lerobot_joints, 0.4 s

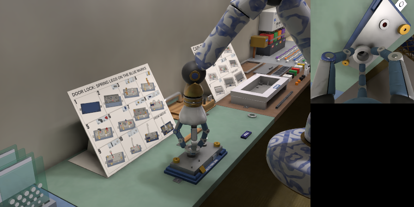R joints -3 30 14 115 -11 36 -151, 460 108 891, 0 1 -100, -100 7 0, 44, tips 0 -29 147, 27 16 146, -26 15 146. Torso joints 549. Base. Camera 136 1042 1426, 41 -84 -36, -90 -43 -2
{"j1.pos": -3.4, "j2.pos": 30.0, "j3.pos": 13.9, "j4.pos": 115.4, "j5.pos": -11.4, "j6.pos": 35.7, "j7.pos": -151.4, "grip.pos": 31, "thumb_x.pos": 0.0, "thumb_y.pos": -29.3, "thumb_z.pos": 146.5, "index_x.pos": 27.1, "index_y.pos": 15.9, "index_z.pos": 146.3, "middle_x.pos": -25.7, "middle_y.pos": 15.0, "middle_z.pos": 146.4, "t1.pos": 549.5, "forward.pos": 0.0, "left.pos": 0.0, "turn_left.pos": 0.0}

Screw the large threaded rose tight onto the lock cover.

{"j1.pos": -4.3, "j2.pos": 30.4, "j3.pos": 13.2, "j4.pos": 115.2, "j5.pos": -12.2, "j6.pos": 35.2, "j7.pos": -150.4, "grip.pos": 21, "thumb_x.pos": 0.0, "thumb_y.pos": -22.0, "thumb_z.pos": 144.4, "index_x.pos": 17.3, "index_y.pos": 10.6, "index_z.pos": 143.3, "middle_x.pos": -15.9, "middle_y.pos": 9.5, "middle_z.pos": 143.2, "t1.pos": 549.5, "forward.pos": 0.1, "left.pos": 0.0, "turn_left.pos": 0.0}
